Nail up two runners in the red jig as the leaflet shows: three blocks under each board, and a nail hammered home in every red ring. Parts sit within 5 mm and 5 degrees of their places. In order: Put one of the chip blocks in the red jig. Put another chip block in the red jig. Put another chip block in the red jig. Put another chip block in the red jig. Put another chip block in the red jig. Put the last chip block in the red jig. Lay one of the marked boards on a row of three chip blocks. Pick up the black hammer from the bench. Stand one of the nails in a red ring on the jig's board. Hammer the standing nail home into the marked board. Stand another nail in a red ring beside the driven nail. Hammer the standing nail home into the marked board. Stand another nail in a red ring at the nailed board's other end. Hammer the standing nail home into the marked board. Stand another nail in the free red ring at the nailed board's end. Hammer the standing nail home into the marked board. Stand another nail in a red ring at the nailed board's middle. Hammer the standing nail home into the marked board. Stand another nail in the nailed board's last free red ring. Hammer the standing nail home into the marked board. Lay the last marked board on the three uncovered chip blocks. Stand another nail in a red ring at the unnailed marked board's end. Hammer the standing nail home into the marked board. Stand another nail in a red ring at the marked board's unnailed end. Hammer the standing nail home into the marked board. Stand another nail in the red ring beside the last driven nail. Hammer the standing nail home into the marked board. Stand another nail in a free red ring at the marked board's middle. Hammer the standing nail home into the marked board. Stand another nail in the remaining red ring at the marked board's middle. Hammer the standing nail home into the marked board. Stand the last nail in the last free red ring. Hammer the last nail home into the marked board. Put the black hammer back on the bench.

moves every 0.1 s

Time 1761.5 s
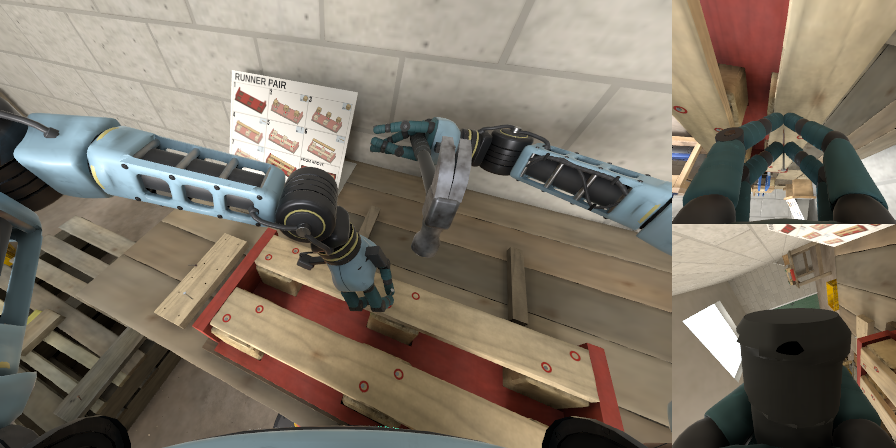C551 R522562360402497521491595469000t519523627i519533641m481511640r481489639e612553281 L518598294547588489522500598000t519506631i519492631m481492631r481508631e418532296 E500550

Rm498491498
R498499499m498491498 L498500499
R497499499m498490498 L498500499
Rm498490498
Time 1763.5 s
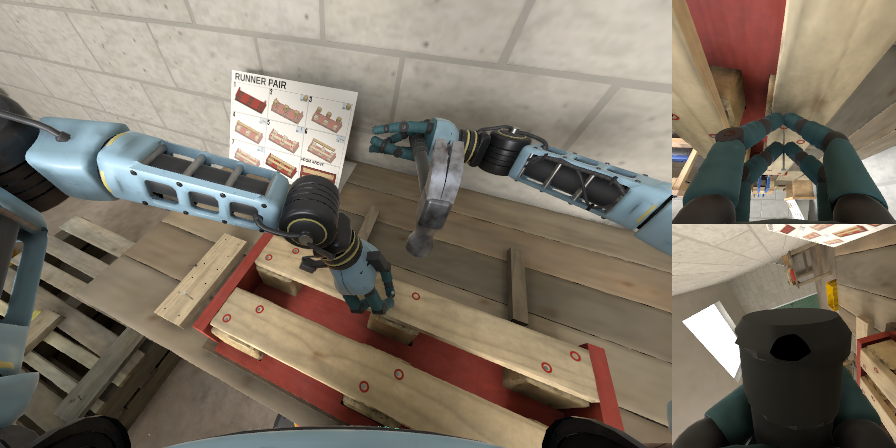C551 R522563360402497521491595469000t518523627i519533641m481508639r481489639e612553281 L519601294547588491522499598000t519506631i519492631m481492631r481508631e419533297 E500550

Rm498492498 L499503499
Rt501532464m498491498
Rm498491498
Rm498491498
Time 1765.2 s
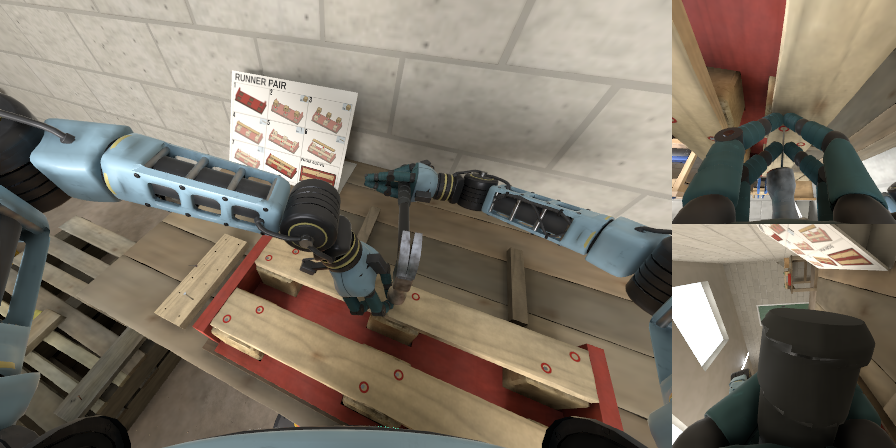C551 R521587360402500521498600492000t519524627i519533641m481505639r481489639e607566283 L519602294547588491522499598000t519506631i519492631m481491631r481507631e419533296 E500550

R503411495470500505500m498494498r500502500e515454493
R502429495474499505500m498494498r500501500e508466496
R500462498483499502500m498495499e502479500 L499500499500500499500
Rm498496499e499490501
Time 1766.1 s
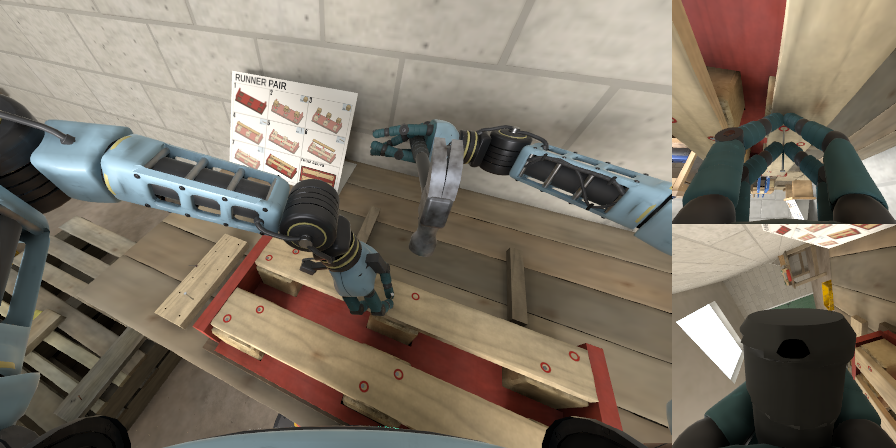C551 R522565360402500520494595469000t518524627i519533641m481511640r481489639e612553281 L519602294548587491522499598000t519506631i519492631m481492631r481507631e419533297 E500550

R499498499m498494499
R500497498m498493498
Rt500532464m498494499
R499498498m498493499
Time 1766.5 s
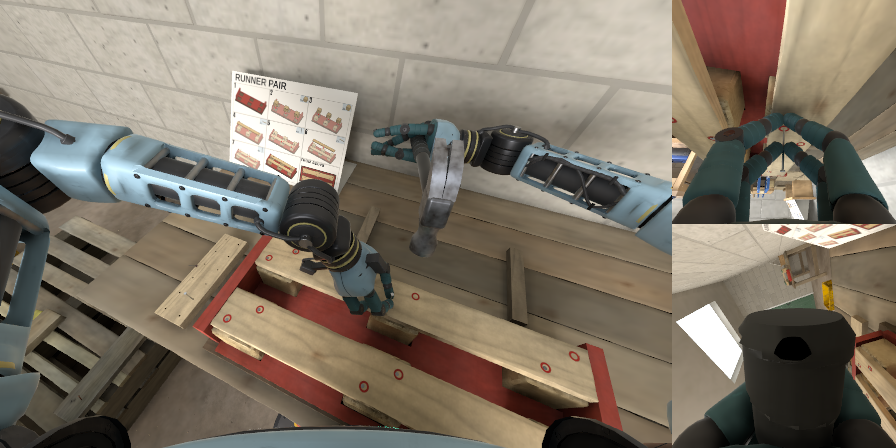C551 R523564360402500520494595469000t518524627i519533641m481513640r481489639e612553281 L519602294548587491522499598000t519506631i519492631m481492631r481507631e419533297 E500550

Rm498491498
Rm498489497
R499503499497500499500m498489497
R497556500515501495500m498491498e492527506
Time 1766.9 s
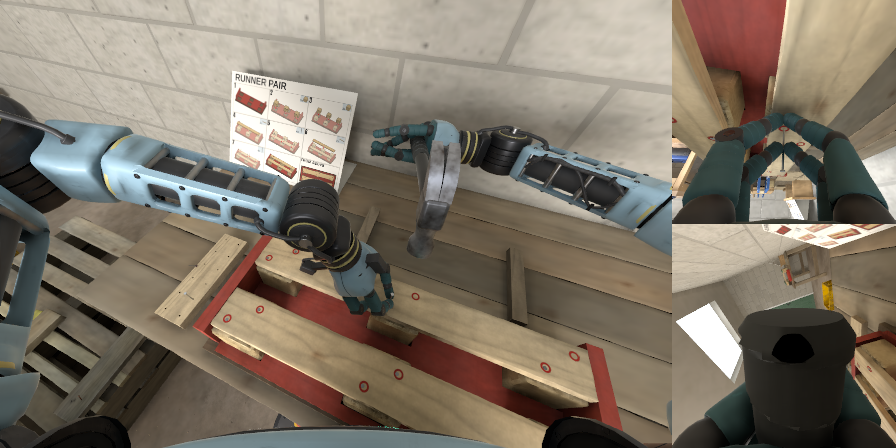C551 R522565360402500520494595470000t518524627i519533641m481509639r481489639e612553281 L519602294548587491522499598000t519506631i519492631m481492631r481507631e419533297 E500550

R494617501535502490500t501532464m498492498e479558512
R496585499523501493500m498494499e486539508
R501490497493500500500m498495499e502494500
R504421496472500505500m498497499e515459493
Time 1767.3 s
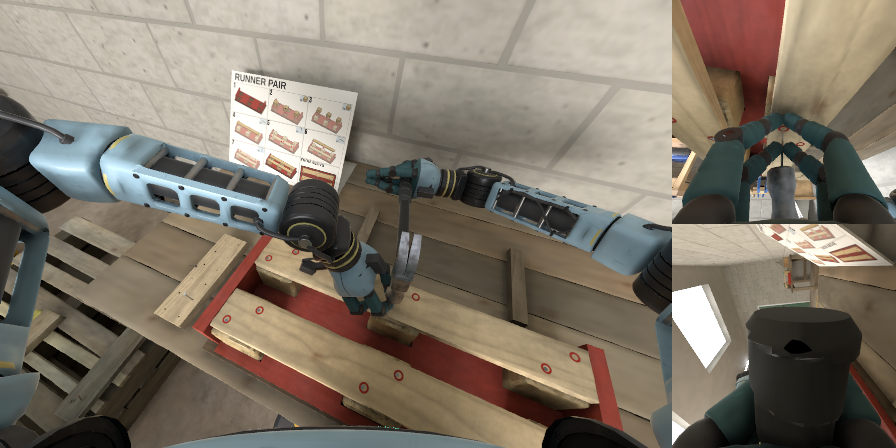C551 R522583360402500520498599488000t519523627i519533641m481510639r481489639e608564283 L519602294548587490522499598000t519506631i519492631m481491632r481507631e419533296 E500550

R503416495471500505500m498498499e513458493
R501447496478500503500m498494499e505473498
R500475499m498494499e500485502
Rm498494499e498495503
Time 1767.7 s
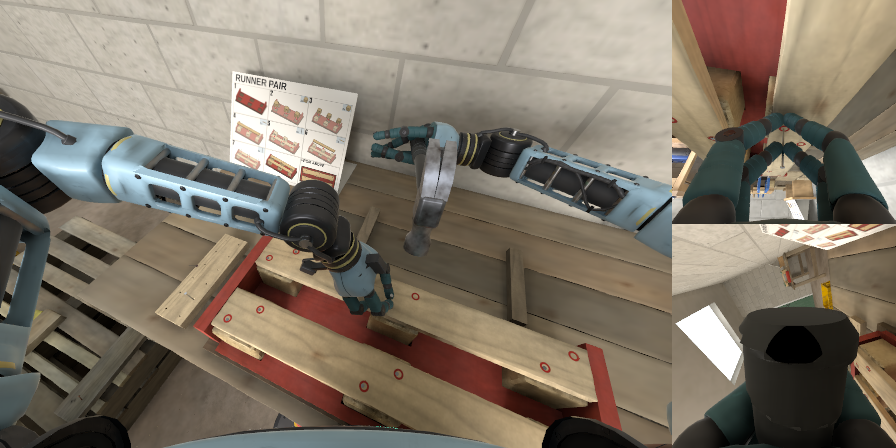C551 R523565360402501520494595468000t519523627i519533641m481511640r481489639e612554281 L519603294548587491522499598000t519506631i519493631m481491631r481507631e419533297 E500550

Rt500532464m498493499e498498503
R499498498497500500500m498492498e499497502
Rm498492498e499498501
Rm498492498e499497502
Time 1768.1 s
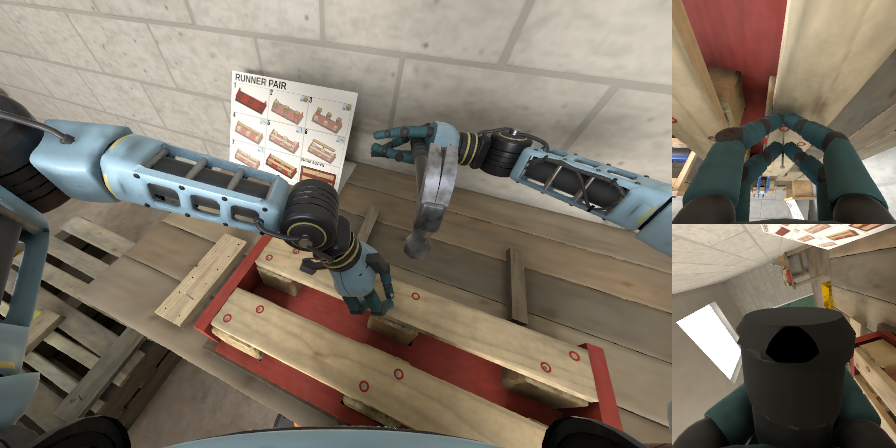C551 R523565360402500520494595469000t519523627i519533641m481512640r481489639e612553281 L519602294548587491522499598000t519506631i519492631m481491631r481507631e419533297 E500550

Rm498492498
Rm498491498
Rm498491498
R500498499m498490498
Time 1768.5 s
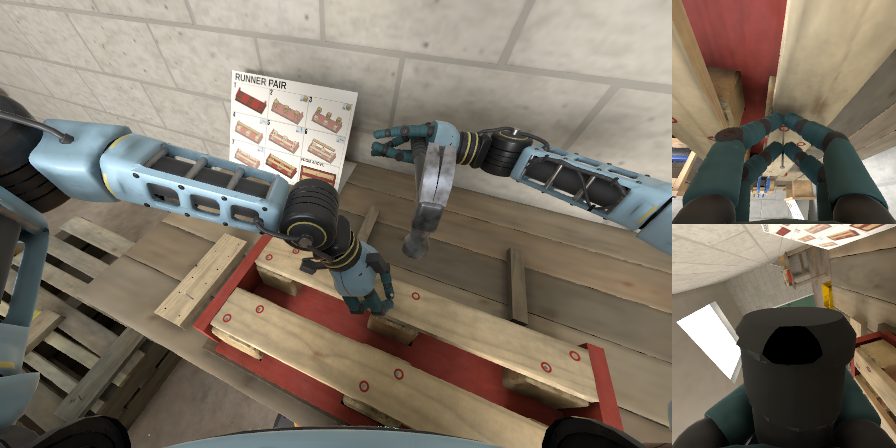C551 R523565360402500520493595469000t519523627i519533641m481510639r481489639e612553281 L519602294548587491522499598000t519506631i519492631m481491631r481507631e419533297 E500550

R502498498t499532464m498491498
R504503497497499499500m498491498
R501554498514500495500m498492498e493525506
R496614500534501491500m498492498e480556511
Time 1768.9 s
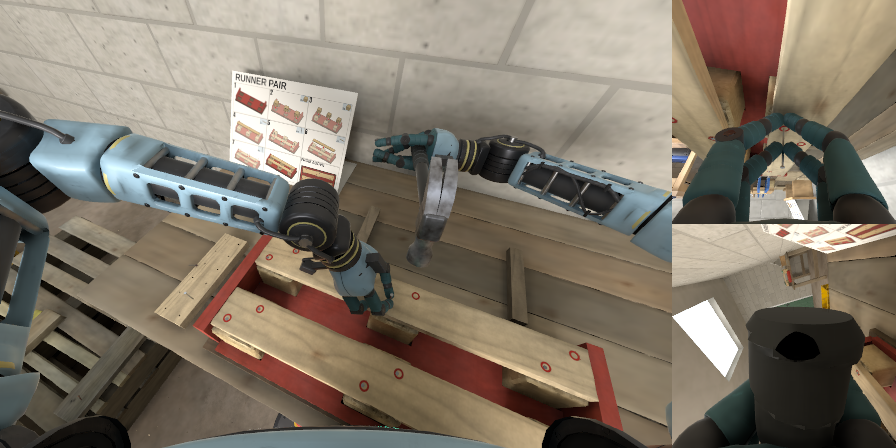C551 R524574360402500520496598479000t518524627i519533641m481507639r481489639e612555281 L519602294548587491522499598000t519506631i519493631m481491631r481507631e419533297 E500550

R496581499523501493500m498494499e487539507
R500488497493501501500m498495499e502494500
R502420496472500505500t500532464m498497499e514458494
R502416495472500505500m498495499e512457494
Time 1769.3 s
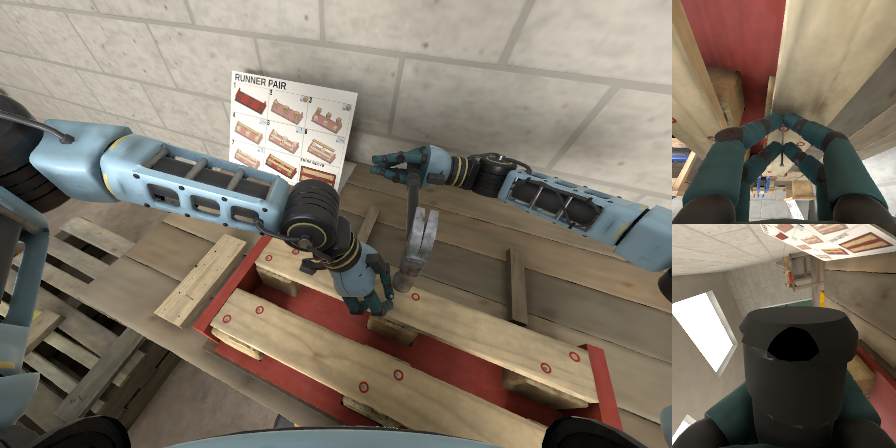C551 R524574359402499521495598479000t518523627i519533641m481510640r481489639e611559281 L519602294548587491522499598000t519506631i519493631m481491631r481507631e419533297 E500550

R501448497479499503500m498493499e504473499
R501475499m498495499e500488501
Rm498495499e499494502
Rm498494499
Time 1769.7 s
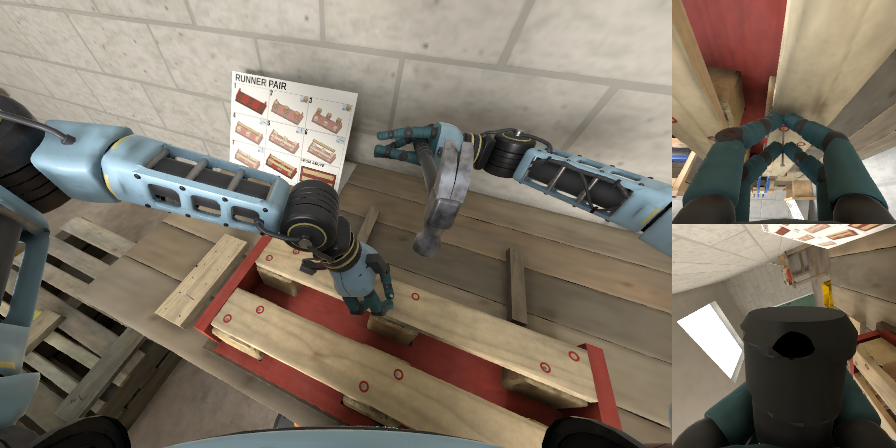C551 R524565359402500520493595469000t518523627i519533641m481513640r481489639e612553280 L519602294548587490522499598000t519506631i519492631m481491631r481507631e419533297 E500550

Rt501532463m498494499
Rm498493499
R498503499497500499500m498493499
R496556500514501495500m498492498
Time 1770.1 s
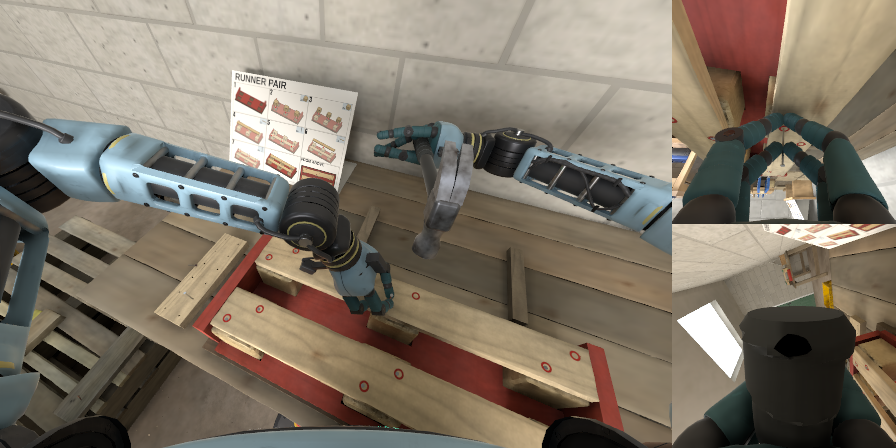C551 R524566359402499520493595471000t519524627i519533641m481514640r481489639e612553281 L519602294548587491522499598000t519506631i519492631m481491631r481507631e419533297 E500550

R492618502534502490500m498492498e478558513
R495586501522502493500t500532463m498493498e485541509
R499491499493501500500m498493498e501492501
R503421496473500504500m498496499e514459494
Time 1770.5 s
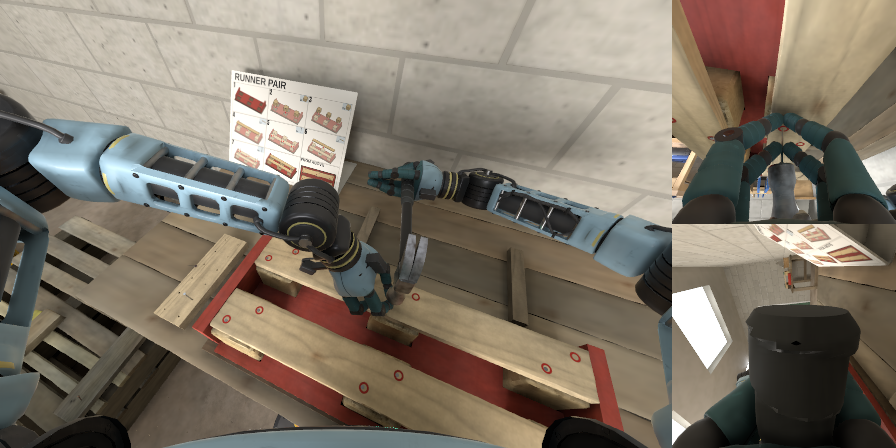C551 R523584360402500521497599487000t519523627i519533641m481510639r481489639e609564282 L519602294548587490522499598000t519506631i519492631m481491632r481506631e419533296 E500550

R503416495472499505500m499497499e512458494
R501447497479499503500m499494499e504474499
R500476499m499494499e501487500
Rm499494499e499494502
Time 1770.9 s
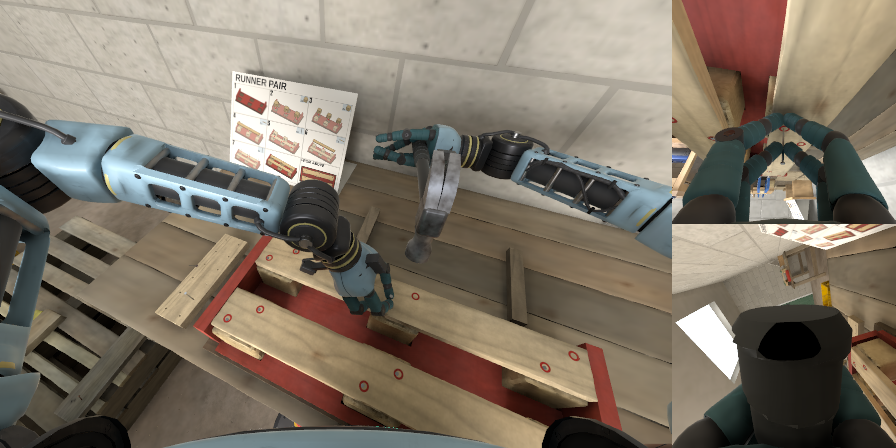C551 R524566360402500520494595468000t519524627i519533641m481512640r481489639e612553281 L519602294548587491522499598000t519506631i519492631m481491631r481507631e419533297 E500550

R499497499496500500500m499494499
Rm499494499
Rm499493499
Rm499493499
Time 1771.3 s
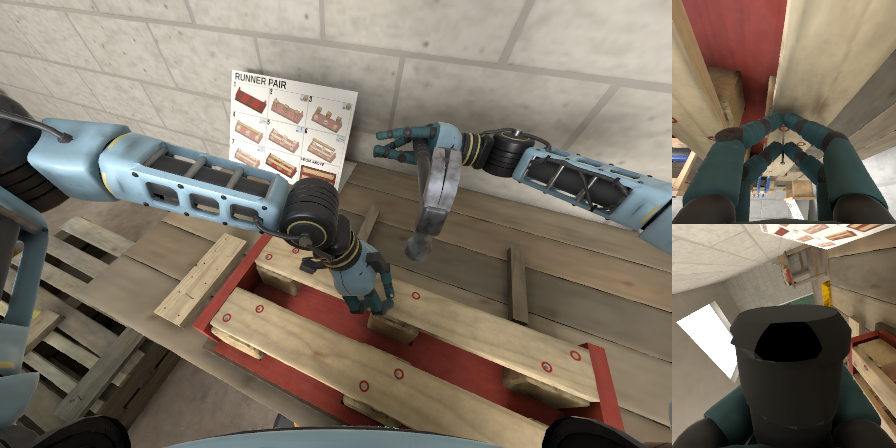C551 R524565359402500520494595469000t519523627i519533641m481514640r481489639e612553281 L519602294548587491522499598000t519506631i519492631m481491631r481507631e419533297 E500550

Rm499491498 Lt500501500i500500499m500502499r500499500
Rm499490498 Lt500504500i500497500m500498499r500503500
Rm499490498 Lt500507500i500494500m500495499r500506500
Rm499489498 Lt500507501i500494501m500495500r500506500
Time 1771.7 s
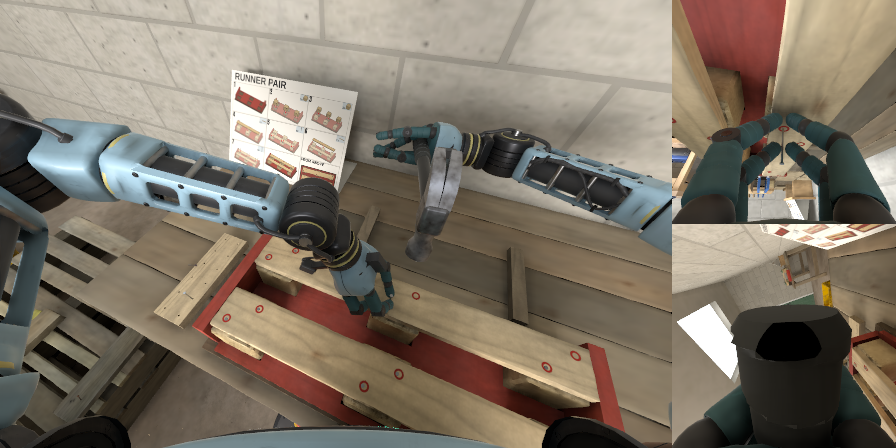C551 R524566359402500520493595469000t519523627i519533641m481513640r481489639e612553281 L519602294548587491522499598005t519511631i519490630m481488631r481511631e419533297 E500550

Rm499489498 Lt500506501i500494501r500505500
Rm499488497 Lt500507500i500493501m500496500r500505500
Rt499533463m499488497 L490498500t500519499i500480500m500486500r500515500
Rm499488497 L479495503500500499500t500530498i500471499m500476500r500524500e477500492
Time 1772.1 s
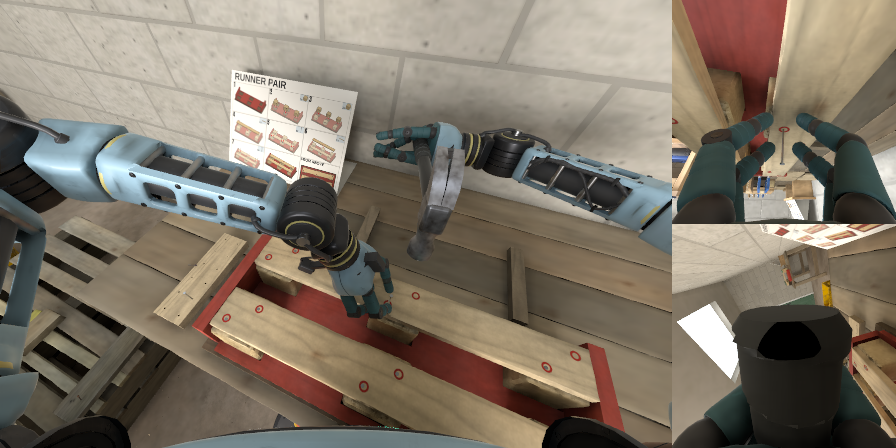C551 R524566359402500520493595469000t518523627i519533641m481510639r481489639e612553281 L517601294548587491522499598032t519525631i519477631m481479631r481521631e418533296 E500550

R497501499497500499500m499490498 L463489507498500495500t500523499i500479500e456506482
R494503498499499498500t500533463m499491498 L452484509497500491500t500509500i500490500
R490510498503498497500m499491498 L459486507497500491500t500499501
R486514499507497496500m499492498 L476492503498500494500t500497501m500498500
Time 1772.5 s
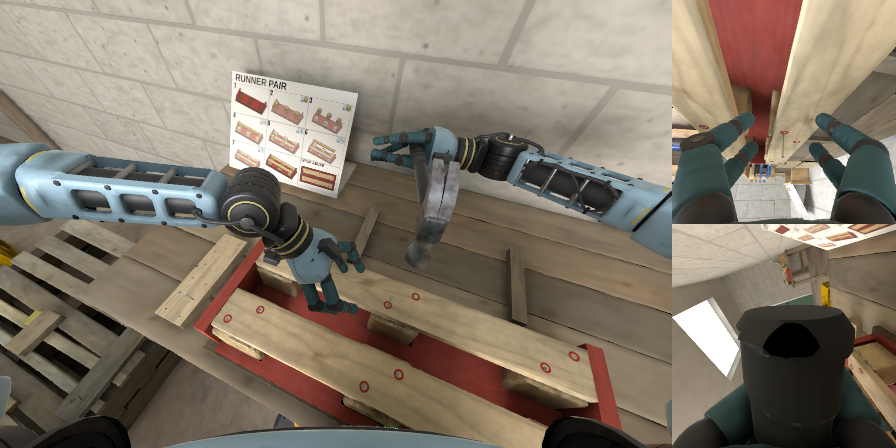C551 R522569359402500518495596474000t518523627i519533641m481511640r481489639e612554282 L504598297556582489521499598062t519540631i519462631m481462631r481537631e401537288 E500550

R484520500510496496500m499492498 L493497500
R484522500511496495500m499491498
R487516499508497496500m499489497 Lt500499500
Rm499489497
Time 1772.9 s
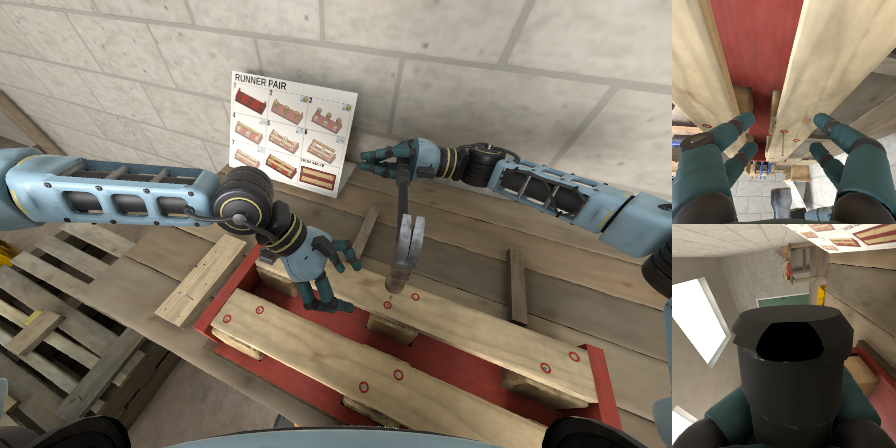C551 R517576359401501514500600490000t518523627i519533641m481510640r481489639e607558285 L503597297556582488521500598060t519538631i519462631m481462631r481538631e398538286 E500550

Rm499489497
Rm499489497
Rm499489497
R500499499m499489497
Rm499490497
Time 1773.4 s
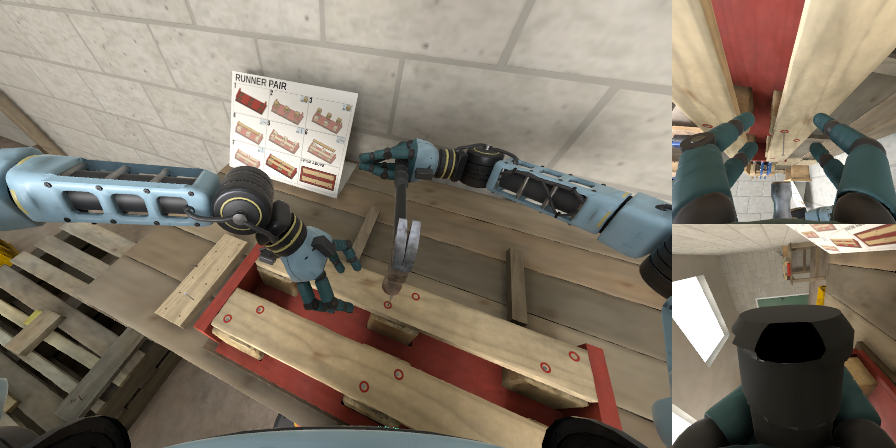C551 R517576359401502514500600491000t518523627i519533641m481507639r481489639e607558285 L503597297556582488521500598060t519538631i519462631m481462631r481538631e399538286 E500550

Rm499490498
Rm499491498
R500499499t501533463m499492498
R500499499m499493498
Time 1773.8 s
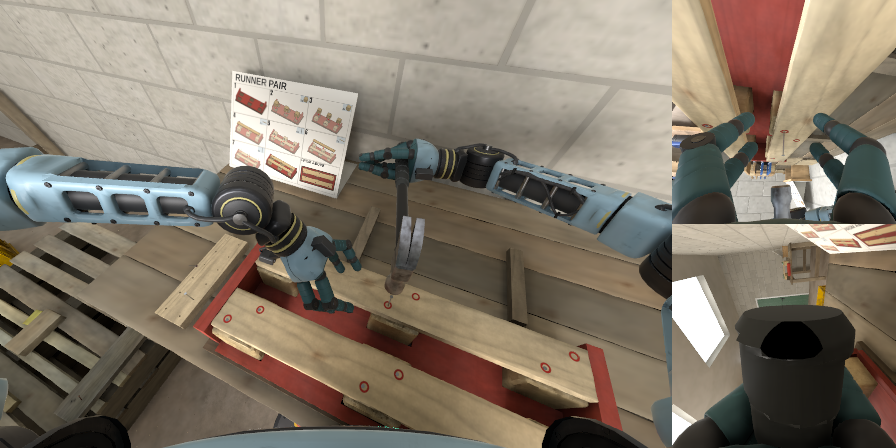C551 R517576359401502514500600491000t518523627i519533641m481508639r481489639e607558285 L503597297556582488521500598060t519538631i519462631m481462631r481538631e399538286 E500550

Rm499494499
Rm499494499
Rm499493499
R499483496492499501500m499490498
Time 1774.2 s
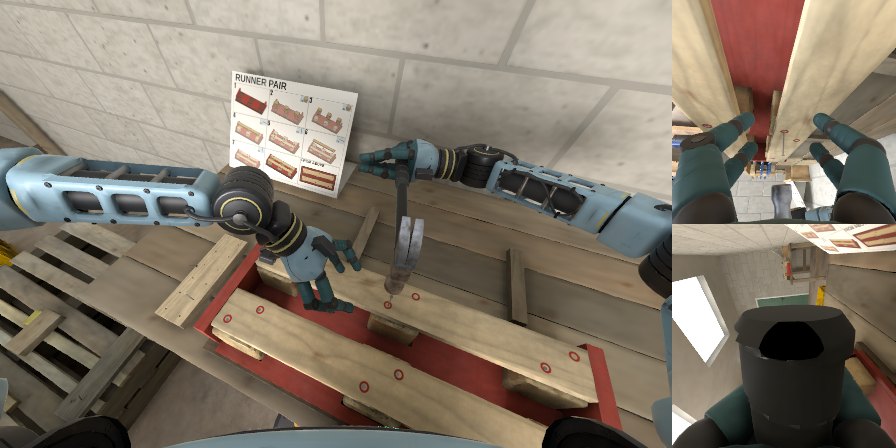C551 R517576360401502514500600491000t519523627i519533641m481514640r481489639e607558285 L503597297556582488521500598060t519538631i519462631m481462631r481538631e399538286 E500550

R498445491484499505500m499489498
R495449491488499506500m499488497e505483497
R490529501513501501500t500533463m499487497e488522509
R487602509533502495500m499489497e471557516
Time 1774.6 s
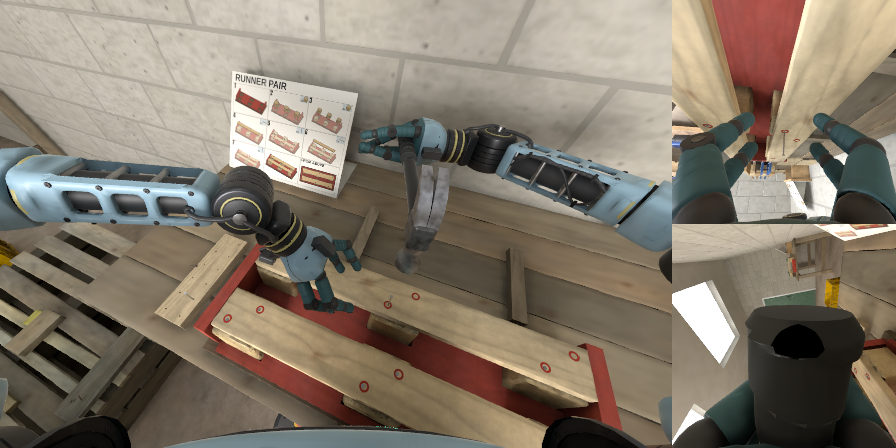C551 R516566358401497514495599488000t519523627i519533641m481508639r481489639e608556286 L503597297556582488521500598060t519538631i519462631m481462631r481538631e399538287 E500550

R490601510531503494500m499494498e473554513
R498527502506502498500m499496499e493514504
R506423490473499503500m499500500r500502500e520456492
R509397485465497505500m500503501r500502500e523445491
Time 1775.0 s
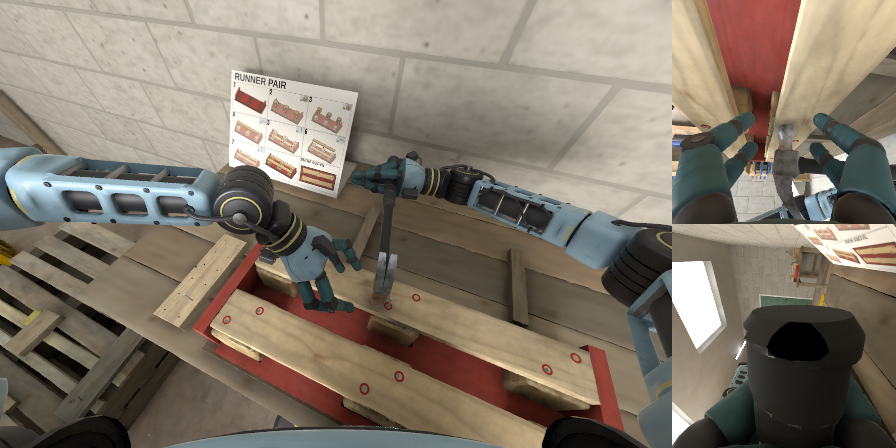C551 R514582360401497515497600504000t519523627i519533641m481510639r481489640e605564286 L503597297556582488521500598060t519538631i519462631m481462631r481538631e399538285 E500550

R501484495494499500500m500498500r500501500e501493501
R493580506522502495500t499532464m500497500e477541511
R492596511528503494500r500499500e474550512
R498527504507501498500m500501500e493513503 L500501503
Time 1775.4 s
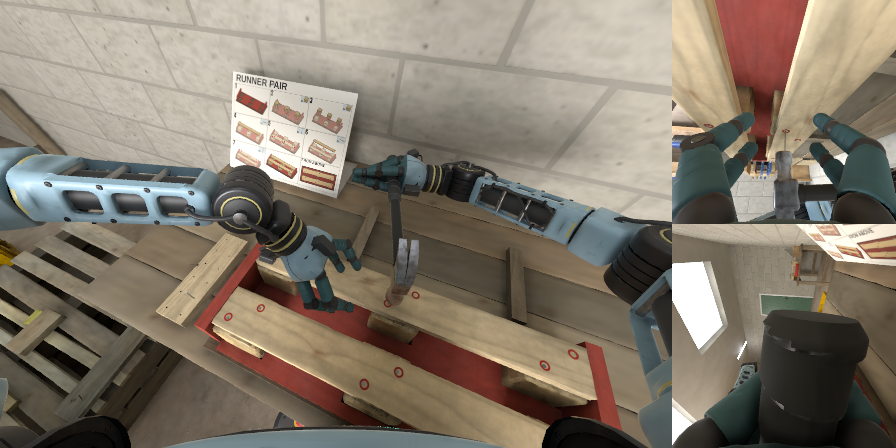C551 R514588361401497514498599510000t518523627i519533641m481509640r481490640e602568288 L503597297556582488521500598060t519538631i519462631m481462631r481538631e399538287 E500550

R506422491474499503500m500501500e520458492
R508397485466498505500e524447490
R501484494495500501500t500533463i500451488m500496499e501493502
R493579506522502495500t500533462i500470496m500493499e476540512
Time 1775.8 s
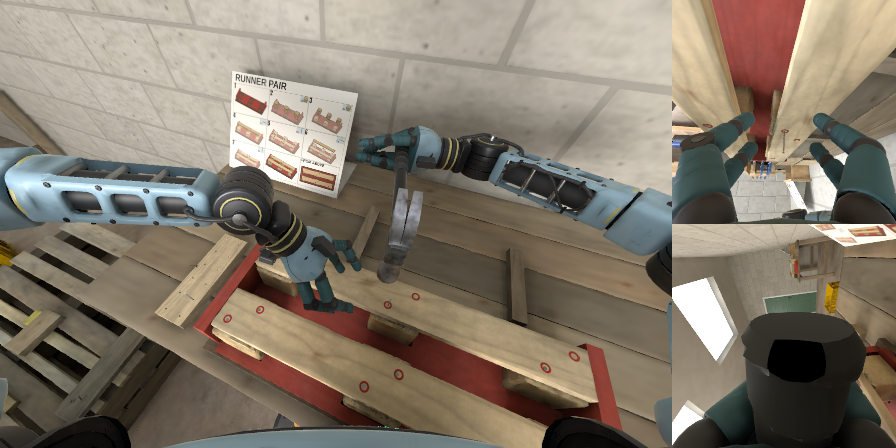C551 R515568359401497514495599490000t518523627i519533641m481514640r481489640e608558286 L503597297556582488521499598060t519538631i519462631m481462631r481538631e399538287 E500550

R492596511528502494500i500467496m500494499e472549514
R498526504506501498500i500462495m500497500e492513505
R506421491474498503500i500456494m500498500e520458492
R508397485467498505500i500452493r500501500e525447489
